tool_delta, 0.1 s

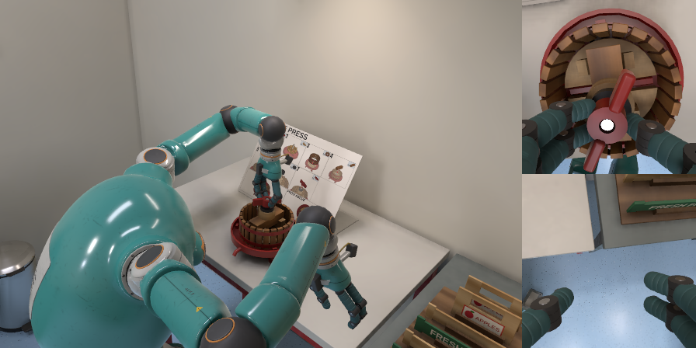R 192 704 679, 31 95 1, 65 -20 -73, 59, tips 0 -39 145, 12 37 146, -12 38 146. L 44 715 1124, -1 100 3, 56 4 -83, 21, tips 0 20 145, 12 -19 146, -12 -17 146. Base. Camera 882, 2 49 87, 100 -4 0

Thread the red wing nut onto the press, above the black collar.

R500500500500500500501t500500500i500500500m500501500 L500501500500500499487t500498500i500501500m500501500 B500500500
